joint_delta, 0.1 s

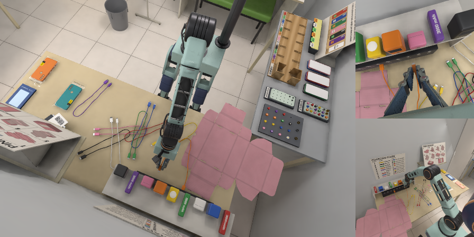R joints -8 43 -2 92 -4 25 11, 666 65 129, 35 -1 -94, 0 -100 1, 11. Torso joints 380. Base. Camera 819 102 1105, -38 -4 -92, -34 93 10

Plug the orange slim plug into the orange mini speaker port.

R452475479502501531546489 B500500500
